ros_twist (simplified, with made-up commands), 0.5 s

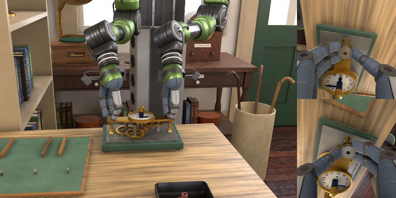R 401 -354 93, -2 1 -100, -98 -19 2, 16, tips 0 -16 144, 12 18 146, -12 17 146. L 444 -178 94, -2 1 -100, 98 -17 -2, 16, tips 0 17 145, 12 -18 146, -12 -15 146. Base. Camera 1265 -558 441, -89 33 -32, 34 94 2

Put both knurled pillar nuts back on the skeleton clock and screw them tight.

right_twist: {linear: {x: 0.002, y: -0.002, z: 0.001}, angular: {x: -0.01, y: -0.01, z: -0.47}}
right_gripper: {position: 0.002}
right_thumb: {thumb_x: 0.000, thumb_y: 0.000, thumb_z: 0.000}
right_index: {index_x: 0.000, index_y: 0.000, index_z: 0.000}
right_middle: {middle_x: 0.000, middle_y: 0.000, middle_z: 0.000}
left_twist: {linear: {x: 0.001, y: -0.002, z: 0.002}, angular: {x: 0.00, y: 0.00, z: -0.47}}
left_gripper: {position: 0.001}
left_thumb: {thumb_x: 0.000, thumb_y: 0.000, thumb_z: 0.000}
left_index: {index_x: 0.000, index_y: 0.000, index_z: 0.000}
left_middle: {middle_x: 0.000, middle_y: 0.000, middle_z: 0.000}
cmd_vel: {linear: {x: 0.000, y: 0.000}, angular: {z: 0.000}}
